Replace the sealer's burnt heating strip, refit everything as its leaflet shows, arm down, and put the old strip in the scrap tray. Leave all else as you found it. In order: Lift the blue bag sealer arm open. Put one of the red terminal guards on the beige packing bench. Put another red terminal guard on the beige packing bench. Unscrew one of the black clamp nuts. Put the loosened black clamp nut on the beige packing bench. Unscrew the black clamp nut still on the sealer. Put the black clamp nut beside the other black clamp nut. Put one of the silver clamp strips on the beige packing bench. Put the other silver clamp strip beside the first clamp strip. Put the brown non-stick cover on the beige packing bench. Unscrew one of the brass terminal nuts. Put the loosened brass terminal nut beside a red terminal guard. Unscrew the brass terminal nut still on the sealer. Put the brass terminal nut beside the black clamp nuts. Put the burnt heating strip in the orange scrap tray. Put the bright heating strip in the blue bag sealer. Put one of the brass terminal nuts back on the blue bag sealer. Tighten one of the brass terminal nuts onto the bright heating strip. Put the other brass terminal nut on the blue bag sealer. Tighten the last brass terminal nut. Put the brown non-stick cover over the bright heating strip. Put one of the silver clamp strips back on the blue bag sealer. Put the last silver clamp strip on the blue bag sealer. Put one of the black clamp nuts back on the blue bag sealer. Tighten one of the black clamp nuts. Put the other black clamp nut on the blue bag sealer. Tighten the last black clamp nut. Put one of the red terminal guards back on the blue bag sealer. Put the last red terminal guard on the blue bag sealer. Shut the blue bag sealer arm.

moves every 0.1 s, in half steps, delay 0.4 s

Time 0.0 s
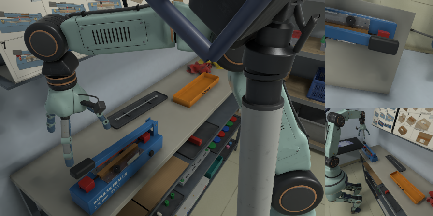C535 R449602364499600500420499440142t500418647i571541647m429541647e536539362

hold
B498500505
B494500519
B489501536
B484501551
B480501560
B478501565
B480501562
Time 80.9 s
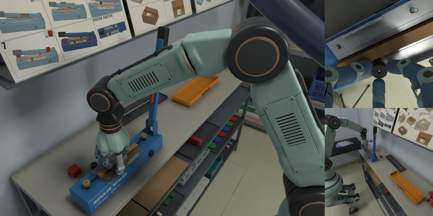C535 R468641376499600500600501498021t500481646i516510647m484509647e544542357

R500502500500408500500
R500502500500388500500
R500502500500384500500
R500502500500382500500
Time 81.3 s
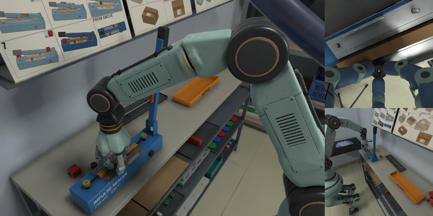C535 R468641376500600501600500506015t500485645i513508645m486507646e544542357

R500502500500380500500
R500502500500382500500
R500502500500382498500
R500504500500382498500
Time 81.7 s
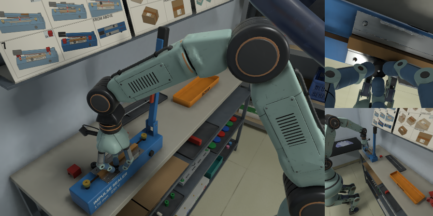C535 R468641376499600501563500578014t500485645i513507645m486507646e544542357

R498504500498382500500i496498498m506498498
R498504500498380500500t500502499i495497497m507497497
R498504500500382500500t500503499i494496497m508497497
R500504500500382498500t500504499i493496497m509497496
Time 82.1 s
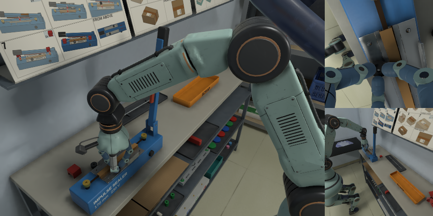C535 R468641376499600501480499598010t500487644i511507644m488505645e544542357

R500504498500382498500t500504499i492495496m510496495
R500506498500382500500t500505498i490495495m511495494
R500506500498380500500t500505497i489494494m512495493
R500506500500382498500t500506497i488493493m513494493
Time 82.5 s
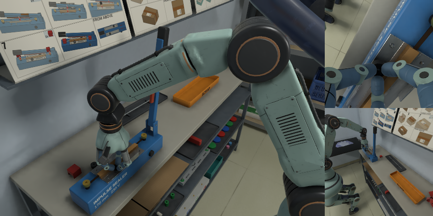C535 R468641377499600501412499547009t500488644i511506644m488505645e544542357

R500506500500384498500t500507497m514494492
R502506500500382500500t500508496i486492492m515493491
R502506500500382500500i485492491m516493490
R500506500500382498500t500509495i484491490m517492489
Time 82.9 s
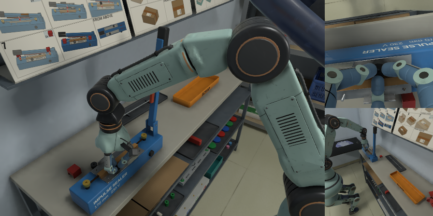C535 R468641376499600500408499461009t500488644i511506645m489505645e544542357

R500506502500380498500t500510494m518491488
R500506502500380500500t500511494i482490489m519491488
R500506502500382500500
R500506502500384500500i481489488m520490487
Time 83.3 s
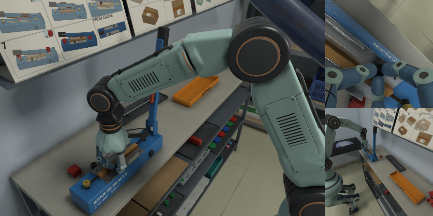C535 R468641376499600501471500404009t500488644i511506645m489505645e544542357

R500506502500390500500
R500506502500432500500
R500506504502474500500
Ri482490488m519491487
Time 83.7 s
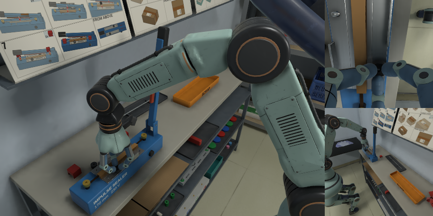C535 R468641376499600500556501417009t500489644i511507645m489505645e544542357

hold
R498506504t500510494i483490489m519491488
R498504504t500506497i488493493m513494493
R498500504t500497500i499499498m502501498
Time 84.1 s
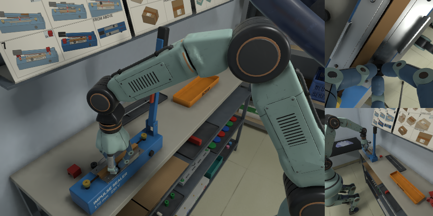C535 R468641376499600501585501447009t500488644i511506645m488505645e544542357

R498498504500500500500t500490502i507504501m493505501
R498496502500508500500t500489503i508505502m492506502
R500496500500550500500i509505503m491506502
R500498500500594500500t500497501i504502501m496503501
R500500500500612500500
R500500500500616500500
R500500500502618500500
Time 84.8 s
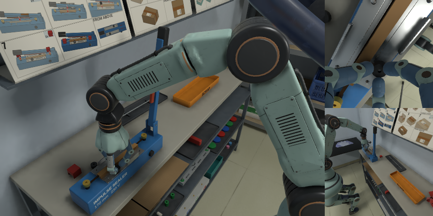C535 R468640377500600501584501445020t500481645i515509645m484508645e544542357

R500500500502618500500
R500500500500618500500
R500500500500618500500
R500500500500616500500
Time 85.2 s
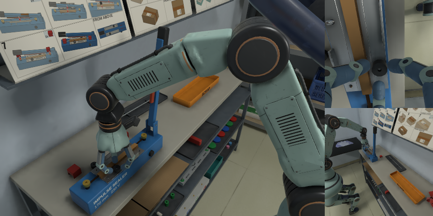C535 R468640376500600500521500402028t500478646i519511646m480511647e544542357

R500500500500616502500
R500500500500618502500
R500500500500618500500
R500500500500618500500
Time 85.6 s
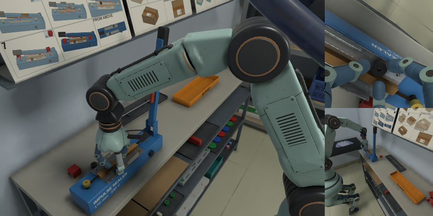C535 R468640376500600501438500422028t500478646i519511646m480512647e544542357

R500500500500616500500
R500500500500616500500
R500500500500616500500
R500500500500616500500
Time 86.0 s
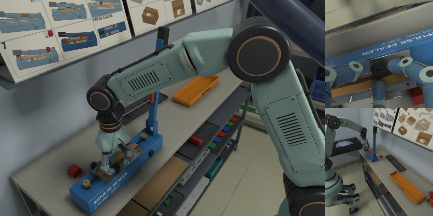C535 R468640376499600501400499499028t500478646i519511646m480511647e545542357

R500500500500616500500
R500500500502616502500
R500500500502618502500
R500500500500618500500
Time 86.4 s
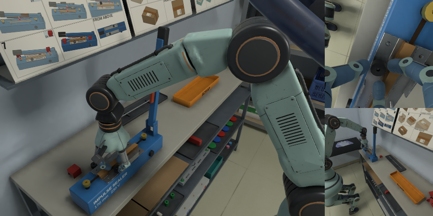C535 R468640376500600501435499576028t500478646i519511646m480512647e544542357

R500500500500618500500
R500500500500616500500
R500500500500616500500
R500500500500618500500
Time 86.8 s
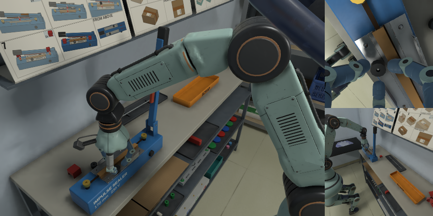C535 R468640376499600501517499598028t500478646i519511646m480511647e545542357

R500500500502608500500
R500500500502568500500
R500500500500524500500
R500500500500504500500
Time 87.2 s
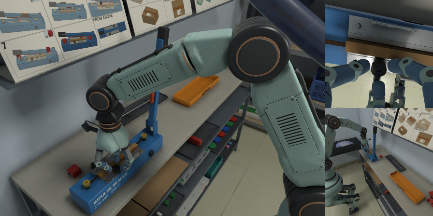C535 R468640376500600500587500549028t500478646i519511646m480512647e544542357

hold
hold
R500506500t500505500i496498500m504497500
R500510500
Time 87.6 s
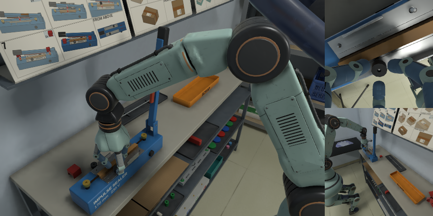C535 R468640376500600501600500498028t500478646i519511646m480511647e544542357

Rm504498500
R502504500t500504500i496498500m505498500
Rt500502499i498499499m503498499
R502504500500492500500t500505498i494496497m507496496
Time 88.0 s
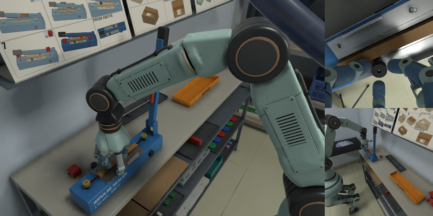C535 R468641376500600501600500498025t500480646i518510646m482510647e544542357

R500504500500450500500
R500502500500406500500t500505498i494497498m507497497
R500502500500386498500
R500502500500384498500i496497499
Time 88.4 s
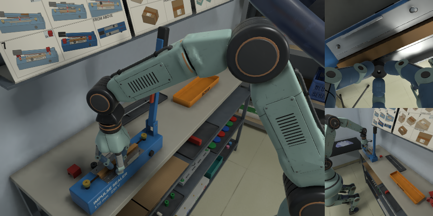C535 R468641376499600501600501499017t500484646i514508646m485508647e544542357

R500502500498382500500
R502502500498382500500
R500502502500382500500
R500502500500382500500
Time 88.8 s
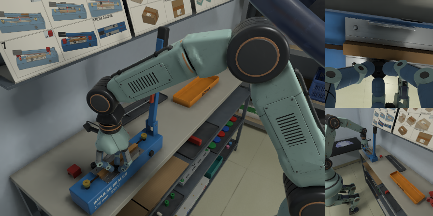C535 R468641376500600501578500562015t500485646i513507646m486507646e544542357

R500504500500380500500
R500504502500380498500
R500504502500380498500
R500504502500382500500i496498497m504499498
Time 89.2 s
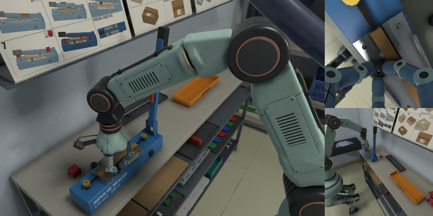C535 R468641376499600501502499600014t500485646i513507646m486507646e544542357

R500504502500384500500
R500504502500382498500
R500504500500380498500m504498499
R500504500500380500500t500503499i495497498m505498498
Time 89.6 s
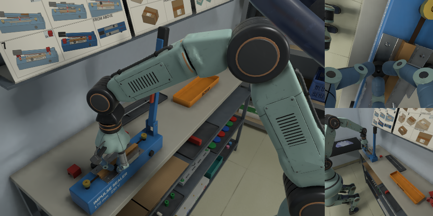C535 R468641376499600501423499564013t500485646i513507646m487506645e544542357

R500506500498382500500t500503499i494497498m506497498
R500506500500384498500t500503499i493496497m507497497
R500506500500384498500t500504499i492495496m508496496
R500506500500380500500t500505498i491495495m509496495
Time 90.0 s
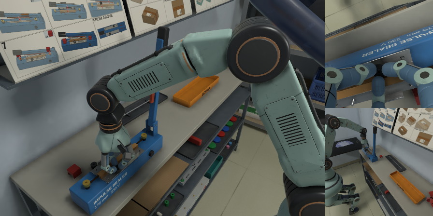C535 R468641376499600501402499482010t500488644i511507644m488506645e544542357

R500506502500382500500i490494494m511495494
R500506500500382498500t500506497i489493494
R500506500500382498500t500507497i488493493m513494493
R500506502500382500500t500508496i487492492m513493492
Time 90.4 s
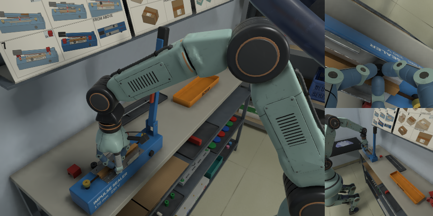C535 R468641376500600500452500413009t500489644i511507645m488505645e544542357

R500506502500382500500i486491491m514493491
R500506502500390500500t500509495i485491491m515492491
R500506502500432500500
R500506502500474500500
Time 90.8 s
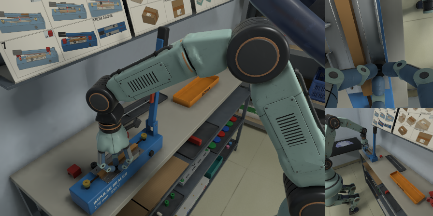C535 R468641376500600501537501407009t500489644i512507645m489506645e544542357

hold
hold
R500504502
R500502502t500504497i490494494m510495494
